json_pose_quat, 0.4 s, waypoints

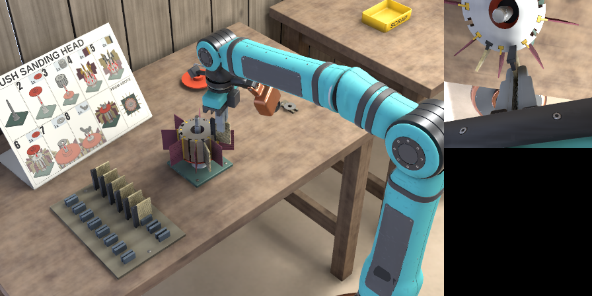R 566 76 962, -2 0 -100, 48 -88 -1, 3. Camera -522 830 2025, 62 -43 -65, -59 -81 -3
{"arm": {"position": [0.566, 0.076, 0.962], "rotation": [0.004, -0.969, -0.245, 0.007], "gripper": 0.003}}

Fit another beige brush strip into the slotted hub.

{"arm": {"position": [0.564, 0.076, 0.912], "rotation": [0.000, -0.970, -0.242, -0.001], "gripper": 0.001}}
